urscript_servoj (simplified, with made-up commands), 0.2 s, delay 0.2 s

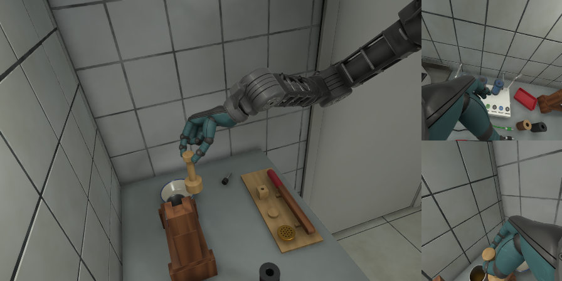R joints 24 37 -22 108 7 -73 104, 651 -300 281, 61 36 -71, 50 -87 -1, 12, tips 15 27 124, 15 64 125, 7 44 64, -10 42 57. L joints 34 50 -13 114 69 -90 71, 526 249 382, -10 -67 -74, -88 -29 38, 96, tips 15 12 123, 21 -106 124, 4 -106 125, -13 -107 122. Torso joints 534. Base. Camera 713 205 648, -19 -81 -55, -95 29 -10
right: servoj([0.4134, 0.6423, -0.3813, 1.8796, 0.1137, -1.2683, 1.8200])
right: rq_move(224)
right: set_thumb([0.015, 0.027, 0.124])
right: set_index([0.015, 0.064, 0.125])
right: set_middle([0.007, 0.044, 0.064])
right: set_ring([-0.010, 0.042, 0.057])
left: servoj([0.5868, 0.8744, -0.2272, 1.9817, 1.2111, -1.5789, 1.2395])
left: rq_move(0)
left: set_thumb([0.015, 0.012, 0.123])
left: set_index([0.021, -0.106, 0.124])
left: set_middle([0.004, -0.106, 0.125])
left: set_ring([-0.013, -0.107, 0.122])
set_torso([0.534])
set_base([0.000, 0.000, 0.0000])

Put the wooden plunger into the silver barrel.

right: servoj([0.5682, 0.5334, -0.4432, 1.7243, 0.0828, -1.2774, 1.7838])
right: rq_move(255)
right: set_thumb([0.016, 0.044, 0.119])
right: set_index([0.017, 0.048, 0.120])
right: set_middle([0.007, 0.045, 0.063])
right: set_ring([-0.010, 0.042, 0.056])
left: servoj([0.5858, 0.8742, -0.2272, 1.9819, 1.2112, -1.5785, 1.2394])
set_base([0.000, 0.000, -0.0001])
